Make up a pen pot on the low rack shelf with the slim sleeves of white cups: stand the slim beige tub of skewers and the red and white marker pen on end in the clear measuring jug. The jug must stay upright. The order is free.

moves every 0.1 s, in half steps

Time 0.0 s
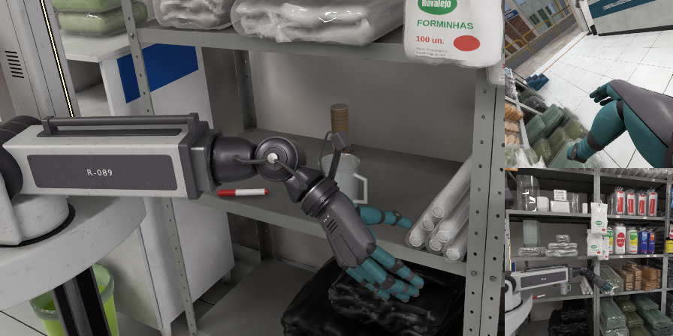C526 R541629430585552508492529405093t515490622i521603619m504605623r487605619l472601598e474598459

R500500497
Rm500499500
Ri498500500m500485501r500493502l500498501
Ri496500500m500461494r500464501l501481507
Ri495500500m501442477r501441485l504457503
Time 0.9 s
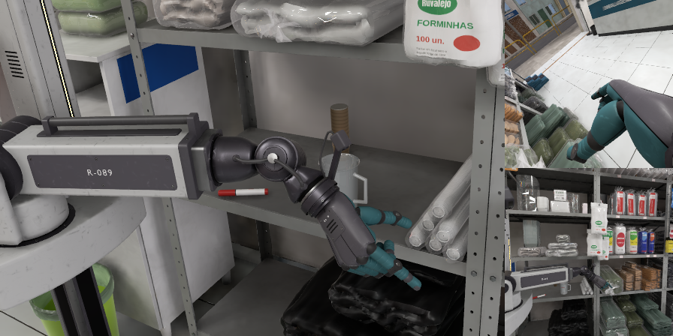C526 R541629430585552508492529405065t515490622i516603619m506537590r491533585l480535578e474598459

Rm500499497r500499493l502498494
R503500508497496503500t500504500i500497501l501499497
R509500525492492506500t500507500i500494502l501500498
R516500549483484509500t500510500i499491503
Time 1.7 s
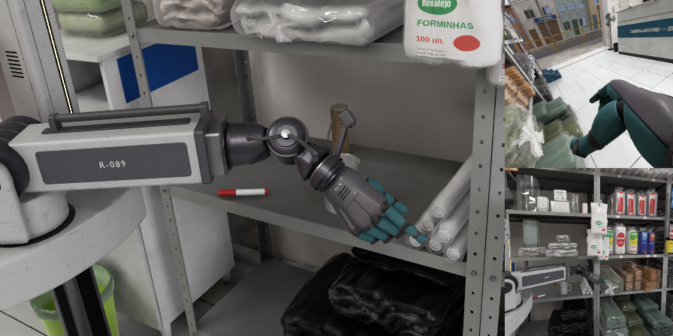C526 R546630453574566511514501401048t515501623i516593621m506536586r491532578l482532570e478599474

R519502609462466516500t500502500i500496501m500499500
R517502609463466514500t500509500i500490501m500499497r500499496l501499498
R514502606462466513500t500501499i500499500m499500500r500500499l501500500
R512502607461466512500t500504500i500499500r500500499
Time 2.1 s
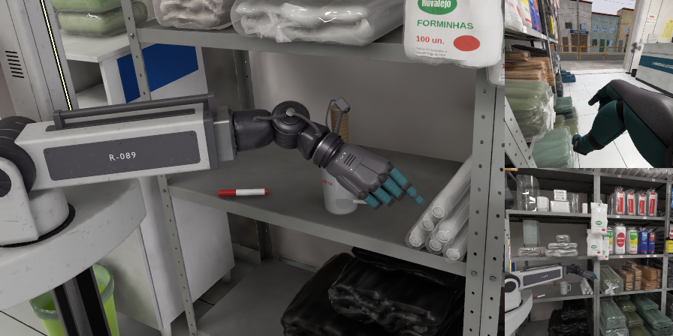C526 R549631477564577507539475412040t515506622i515587622m506536585r491531577l482532569e479601491

R511502612462466510500t500497500i500505500r500500501l500501502
R509502610462466510500
R507502610462468510500
R507502610462468510500
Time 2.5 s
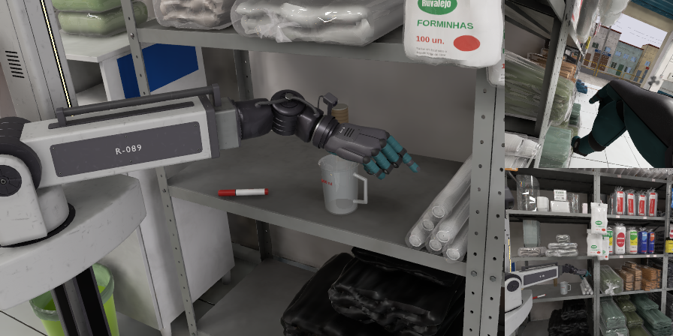C526 R551631501557582497561456434044t515504622i516591622m506536586r491532578l482532571e479602509

R505504612460468509500
R502504612462468507500
R501504613462468507500
R501504613460468506500
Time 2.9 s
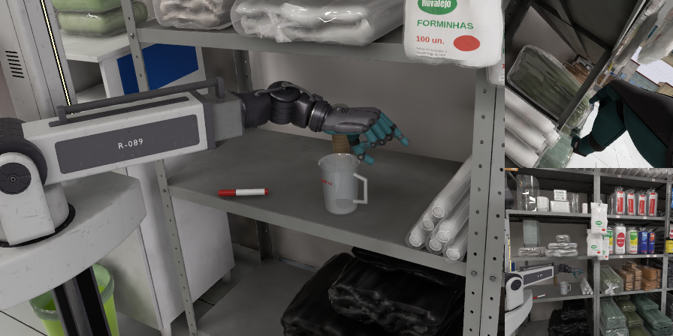C526 R551632523554583487574445462045t515504622i516591622m506536586r491532578l482532571e479604526

R500506612459468505500
R497506612460470503500
R495506613460470503500
R494506615460470503500
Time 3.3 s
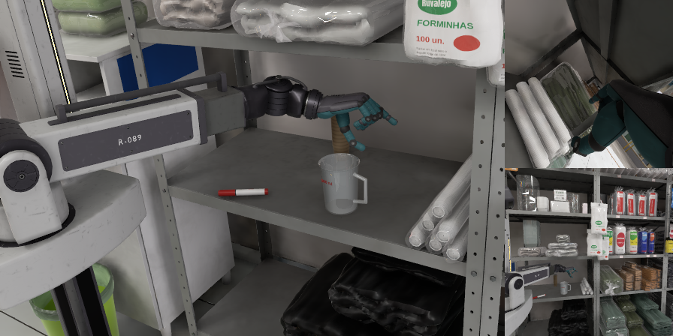C526 R550633551557577472581441502045t515504622i516591622m506536586r491532578l482532571e478607544

R494506615460472503500
R493506616459472502500
R490508613460472500500
R490508613460472500500
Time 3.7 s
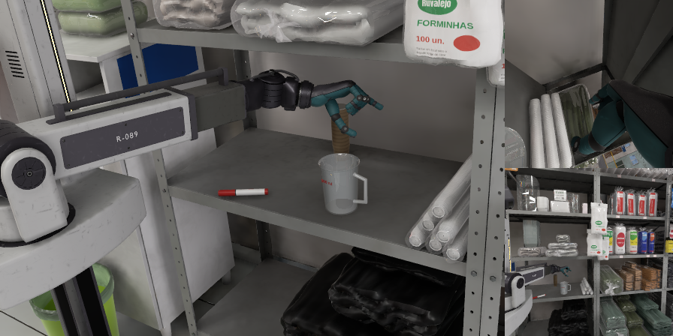C526 R548635576563567461578448536045t515504622i516591622m506536586r491532578l482532571e476610563

R488508612459472499500
R487508613460472498500
R484508613460472498500
R483510615459474496500
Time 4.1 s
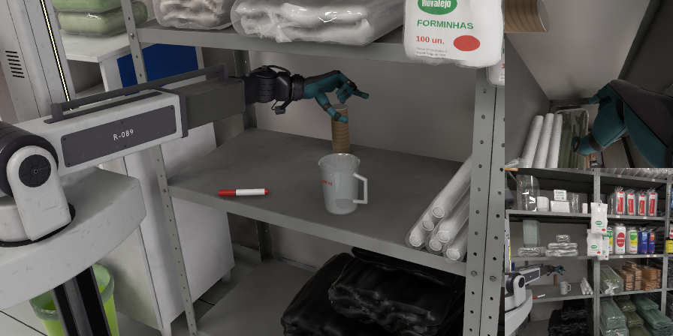C526 R545636601572553456567463565045t515504622i516591622m506536586r491532578l482532571e475613581

R483510615460474495500
R481508613460474495500
R480508612460474495500
R481508605463476495500
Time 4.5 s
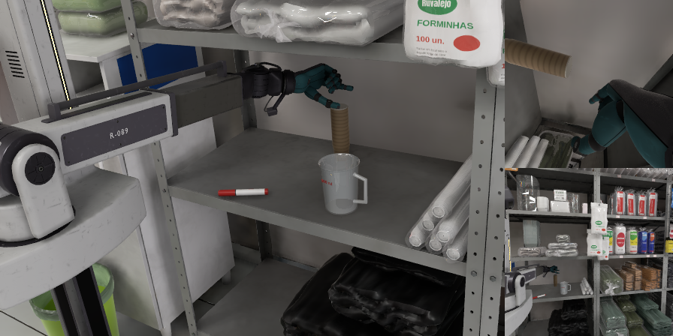C526 R541638626583536457552483584045t515504622i516591622m506536586r491532578l482532571e472617600

R482508592469478495500
R485508575474482495500
R488504555479486496500
R492502534487492499500
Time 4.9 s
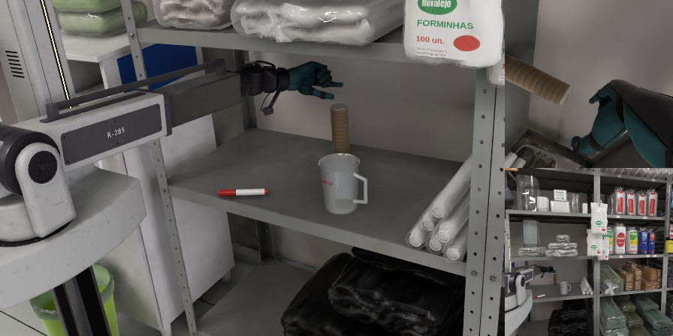C526 R538639641588525461541499591045t515504622i516591622m506536586r491532578l482532571e470619613

R496500516494496500500
R499500504499498499500
R500498500
hold
hold
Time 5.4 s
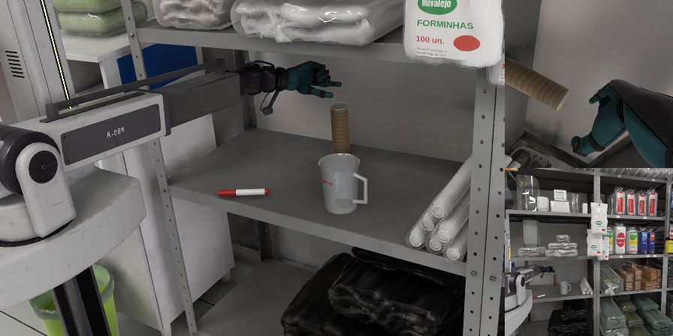C526 R538639643589524461540500592045t515504622i516591622m506536586r491532578l482532571e469620615

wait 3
R501496496
hold
R501498496
hold
hold
